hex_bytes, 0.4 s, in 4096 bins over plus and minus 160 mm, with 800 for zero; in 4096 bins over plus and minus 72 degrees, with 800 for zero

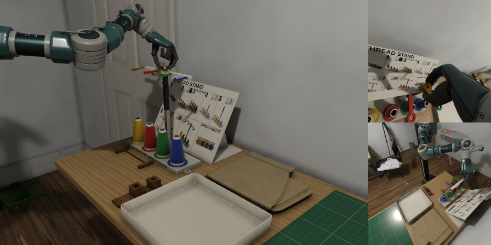R -81 234 1258, 1 100 1, 99 -1 12, 25, tips 15 27 124, 24 68 125, 6 67 125, -10 42 57, -22 42 51. Base. Camera 1384, -1 35 94, 100 2 0

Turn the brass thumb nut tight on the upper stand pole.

7FB8087F97F0804314B7B8008008008008008008008008008008008008008008008008007FF
